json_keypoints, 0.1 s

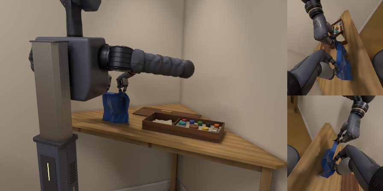R 412 -47 211, 0 0 -100, 21 98 0, 0, tips 14 40 123, 16 55 124, 7 45 62, -10 43 56, -22 42 51. L 417 80 210, 0 0 -100, -31 95 0, 0, tips 16 -41 122, 17 -55 123, 7 -45 63, -10 -43 56, -22 -41 51. Base. Camera -895 -743 550, 89 38 -24, 40 -92 1
{"right": {"points": [412.1, -46.5, 331.1, 409.6, -56.6, 211.1, 413.8, -37.0, 211.1], "thumb": [14.3, 40.4, 122.9], "index": [16.3, 54.5, 124.3], "middle": [6.6, 44.7, 62.5], "ring": [-9.8, 43.2, 56.4], "little": [-21.9, 42.0, 50.9]}, "left": {"points": [417.2, 79.6, 330.4, 414.3, 89.4, 210.5, 420.5, 70.4, 210.4], "thumb": [15.6, -40.7, 122.3], "index": [16.6, -55.3, 123.4], "middle": [6.9, -45.0, 63.1], "ring": [-10.1, -43.3, 55.9], "little": [-21.8, -41.5, 51.2]}, "base": [0.0, 0.0, 0.000]}

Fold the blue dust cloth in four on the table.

{"right": {"points": [425.5, -47.5, 322.0, 423.2, -57.6, 202.0, 427.4, -38.0, 201.9], "thumb": [16.9, 53.4, 117.9], "index": [18.2, 41.7, 119.1], "middle": [6.6, 44.9, 63.3], "ring": [-10.1, 42.5, 56.7], "little": [-21.6, 41.9, 51.4]}, "left": {"points": [429.7, 79.2, 322.3, 427.0, 88.9, 202.3, 433.2, 69.9, 202.3], "thumb": [16.6, -52.4, 118.0], "index": [18.5, -44.0, 119.0], "middle": [6.8, -45.0, 63.1], "ring": [-10.1, -43.0, 55.7], "little": [-21.1, -40.6, 51.8]}}
